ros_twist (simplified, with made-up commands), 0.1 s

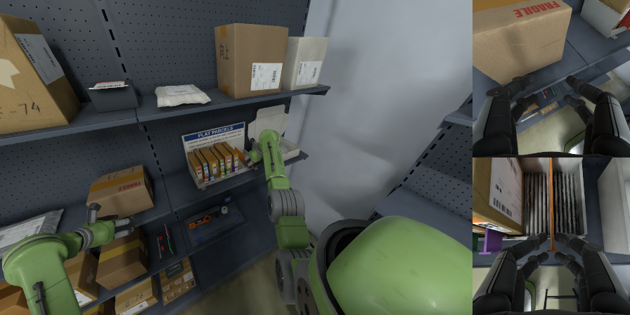R 694 -472 1105, 50 0 -87, 0 -100 0, 10, tips 18 -13 147, 18 13 146, -18 13 146, -18 -13 146. L 609 155 1124, 65 -36 -67, -49 -87 0, 45, tips 18 31 146, 18 -30 147, -18 -31 146, -18 31 146. Base. Head -29 35. Camera 111 -45 1653, 71 -40 -58, -49 -87 0

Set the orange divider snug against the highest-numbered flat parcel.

right_twist: {linear: {x: 0.005, y: -0.002, z: -0.011}, angular: {x: 0.00, y: 0.00, z: 0.00}}
right_gripper: {position: 0.010}
right_thumb: {thumb_x: 0.000, thumb_y: 0.000, thumb_z: 0.000}
right_index: {index_x: 0.000, index_y: 0.000, index_z: 0.000}
right_middle: {middle_x: 0.000, middle_y: 0.000, middle_z: 0.000}
right_ring: {ring_x: 0.000, ring_y: 0.000, ring_z: 0.000}
left_twist: {linear: {x: 0.000, y: 0.000, z: 0.000}, angular: {x: 0.00, y: 0.00, z: 0.00}}
left_gripper: {position: 0.045}
left_thumb: {thumb_x: 0.000, thumb_y: 0.000, thumb_z: 0.000}
left_index: {index_x: 0.000, index_y: 0.000, index_z: 0.000}
left_middle: {middle_x: 0.000, middle_y: 0.000, middle_z: 0.000}
left_ring: {ring_x: 0.000, ring_y: 0.000, ring_z: 0.000}
cmd_vel: {linear: {x: 0.000, y: 0.000}, angular: {z: 0.00}}
head: {pan: 0.00, tilt: 0.00}
